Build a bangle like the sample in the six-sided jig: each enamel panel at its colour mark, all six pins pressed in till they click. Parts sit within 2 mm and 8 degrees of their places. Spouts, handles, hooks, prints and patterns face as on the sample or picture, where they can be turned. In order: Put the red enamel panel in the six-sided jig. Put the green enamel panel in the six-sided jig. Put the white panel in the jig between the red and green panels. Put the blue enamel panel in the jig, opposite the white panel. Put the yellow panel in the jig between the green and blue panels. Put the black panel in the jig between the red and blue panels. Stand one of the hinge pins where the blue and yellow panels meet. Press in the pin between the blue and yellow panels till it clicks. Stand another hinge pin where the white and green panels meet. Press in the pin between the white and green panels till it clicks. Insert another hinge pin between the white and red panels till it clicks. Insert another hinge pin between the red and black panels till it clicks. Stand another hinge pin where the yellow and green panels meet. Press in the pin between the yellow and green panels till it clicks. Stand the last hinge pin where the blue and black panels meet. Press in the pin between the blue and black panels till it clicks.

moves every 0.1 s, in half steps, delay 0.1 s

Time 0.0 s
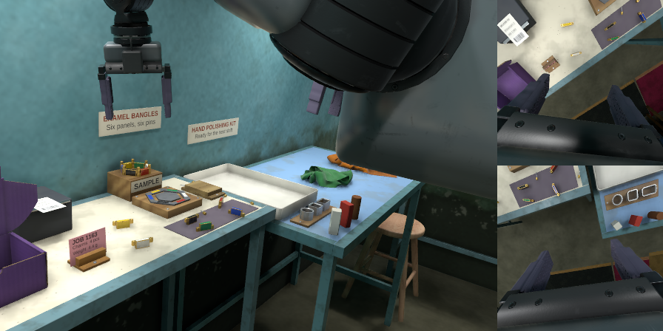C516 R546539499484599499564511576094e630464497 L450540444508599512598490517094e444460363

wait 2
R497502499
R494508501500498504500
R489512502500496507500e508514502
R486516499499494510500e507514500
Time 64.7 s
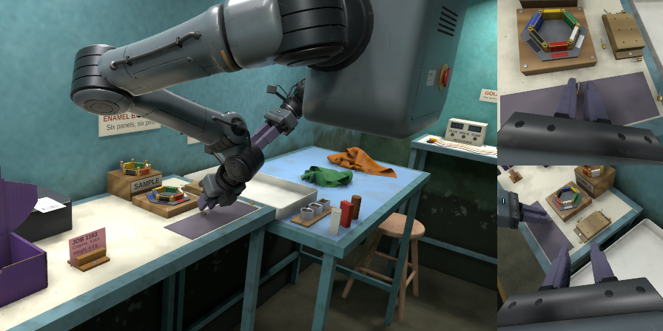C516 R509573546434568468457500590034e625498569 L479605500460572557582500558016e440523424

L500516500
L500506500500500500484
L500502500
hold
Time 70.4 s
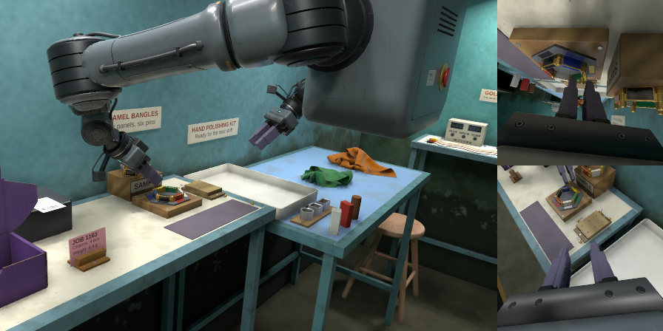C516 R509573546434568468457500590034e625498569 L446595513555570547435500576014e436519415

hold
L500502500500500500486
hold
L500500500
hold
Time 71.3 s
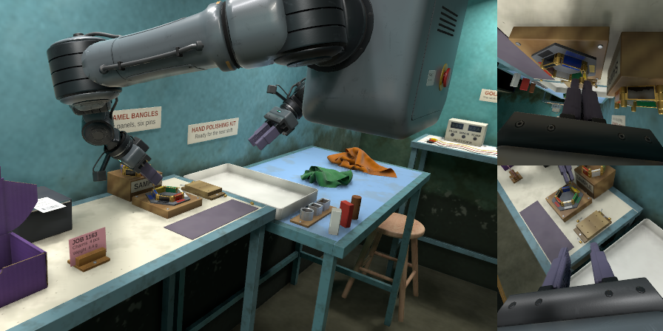C516 R509573546434568468457500590034e625498569 L446595513555570547435500576007e436519415

L502512499
L501518497
L502520496
L502520496
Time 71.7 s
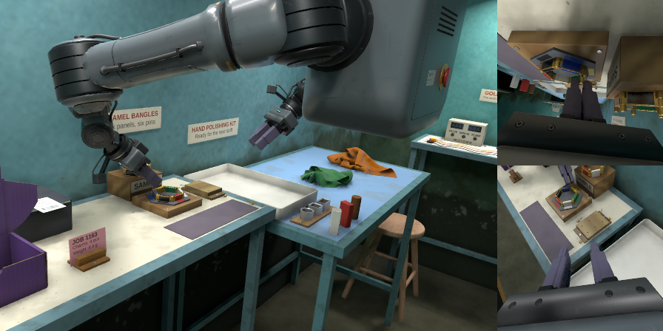C516 R509573546434568468457500590034e625498569 L446597513555569547435500576007e436520415

hold
L502512496
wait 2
L501506497
L499502498498500501510
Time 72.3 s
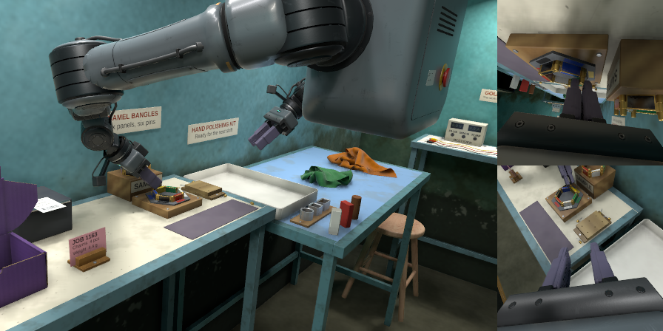C516 R509573546434568468457500590034e625498569 L446598513555569547435500576007e437521415

L499500498498500501507
hold
L500500500
hold
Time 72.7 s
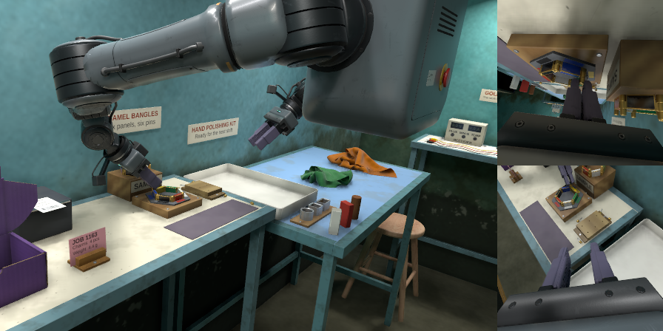C516 R509573546434568468457500590034e625498569 L446598513555570547435500576007e437520415

hold
hold
R494504497501504497500 L500494500
R486510492499510494500 L500486500
R473516486498520489500 L498474501
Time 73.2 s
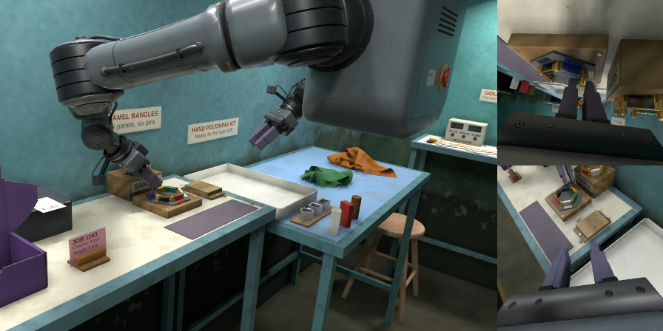C516 R508573546434569469458500591034e625499569 L446597513555570546435500576014e436520415

R463524480500528484500 L498464501
R452530473499534482500 L498456497
R445534470500538479500e410556525 L497452490500498500520
R444538468500542479500 L493444476498494501500e484472456
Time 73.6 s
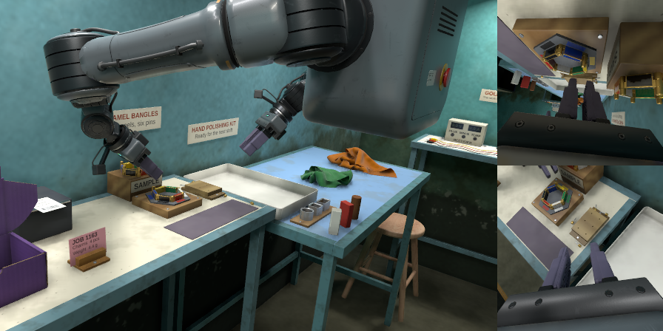C516 R500578541437575481477505597034e615507573 L446590513554570547435500576014e435517413

R443538471501544481500 L488438463498488501500
R441542467502546483500 L480436447498482501500
R441546467503548485500 L478434432498480501500
R441546467504546486500 L474432425498478501500
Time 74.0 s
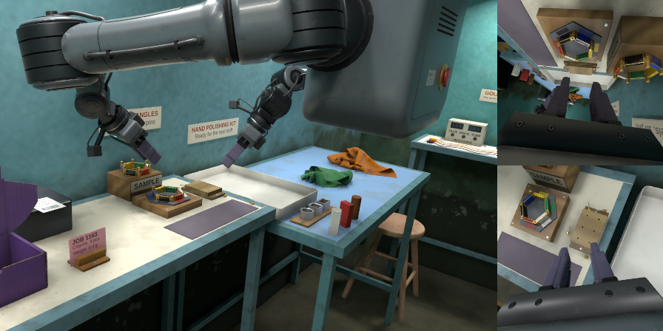C516 R488587535446584501510506599034e589520575 L443577505549571551428500570034e431512399

R445546470503544489500 L474434425498476501500
R455540475504538491500 L475438426500476500500
R468534481503530494500e411518462 L476442428500478500500
R480524489502518496500e442500476 L476444424500476500500
